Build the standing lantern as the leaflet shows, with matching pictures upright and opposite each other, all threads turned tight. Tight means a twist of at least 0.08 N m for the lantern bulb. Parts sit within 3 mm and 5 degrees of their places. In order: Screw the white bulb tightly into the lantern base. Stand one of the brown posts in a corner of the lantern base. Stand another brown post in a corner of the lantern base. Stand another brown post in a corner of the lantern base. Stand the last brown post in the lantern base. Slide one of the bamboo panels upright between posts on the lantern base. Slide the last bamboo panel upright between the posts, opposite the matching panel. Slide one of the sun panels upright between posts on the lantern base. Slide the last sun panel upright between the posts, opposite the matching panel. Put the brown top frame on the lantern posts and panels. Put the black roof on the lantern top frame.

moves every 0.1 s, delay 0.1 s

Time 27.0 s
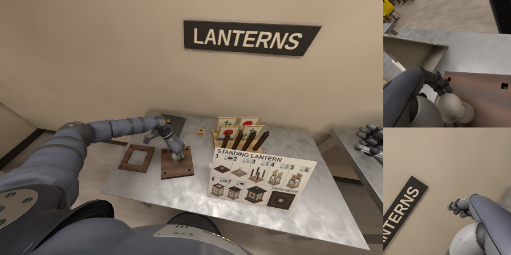C550 R614568299439502580579508560096t515488623i521606624m504606625r487607622l472604602e586625206 L476666336499600499412499548048t515485624i524422625m506422625r490459564l479460558e401583308 E512550

L501500500501455499500e472489483
L500500500501460499500r500501501
L501499500501465499500r500501501e485494489
L502500498500469499500e488507484
L502500498500470500500e489519477
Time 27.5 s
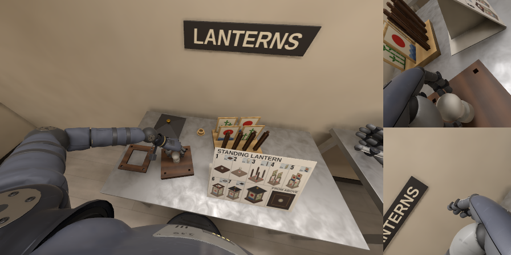C550 R614568299439502580579508560096t515488623i521606624m504606625r487607622l472604602e586625206 L477666336500600500403500477048t515485624i524422625m506422625r490460566l478460559e390581300 E512550

L501499500500467500500e492530470
L500500501500464500500e497537465
L499500501500462500500
L499500502501455501500
L500500502501449501500
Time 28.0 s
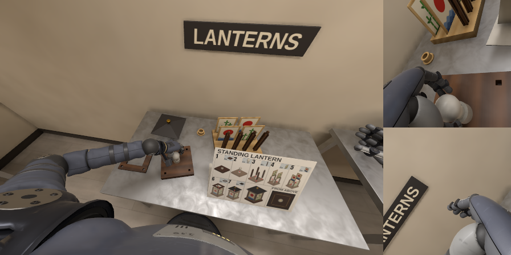C550 R614568300439502580579508560096t515488623i521606624m504606625r487607622l472604602e586625206 L477666336500600499440500420048t515485624i524422625m506422625r490460566l478460559e390599284 E512550

L500500502501446500500
L500500501501451501500
L500500500500471501500
L500501500500490501500
hold
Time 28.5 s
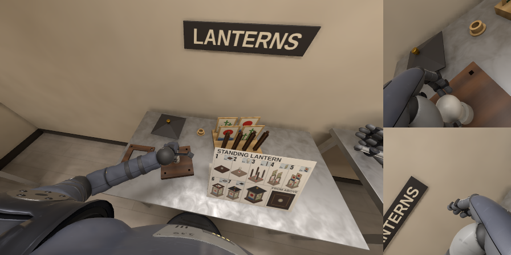C550 R614568300439502580579509560096t515488623i521606624m504606625r487607622l472604602e586625206 L476666337500600500503500400048t515485624i524422625m506422625r490460566l478460559e403615277 E512550

hold
Lt500495500i500504500m500505500
hold
Lt500495500i500504500m500505500
Lt500501500i500504500m500505500
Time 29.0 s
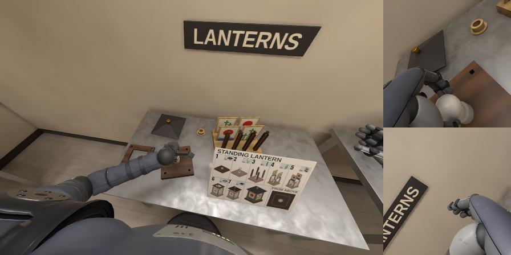C550 R614568300439502580579508560096t515488623i521606624m504606625r487607622l472604602e586625206 L476666337500600500503500400041t515482625i524426625m506427625r490460566l478460559e403615277 E512550

Lt500501500i500504500m500505500
Li500504500m500501500
Li500504501
Li500504500
Lt501494499i500501499m500504499
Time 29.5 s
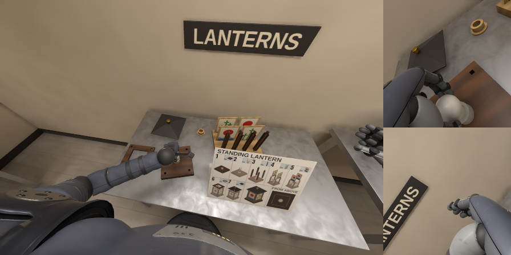C550 R614568299439502580579508560096t515488623i521606624m504606625r487607622l472604602e586625206 L476666337500600500502500400039t515484625i524431626m506428626r490460566l478460559e403615277 E512550

Lt501489498i499503498m500506498r500499498l501500498
L500500499500505500500t501490499i499503499r500500497
L501499500500525500500t500490498i499505499m500506498r500500497l501500497
L501499499500544500500t500491499r500500497
L500500499499552499500r500500497l500500498e466458522
L500500499499552499500t501489498r500500497l500500498
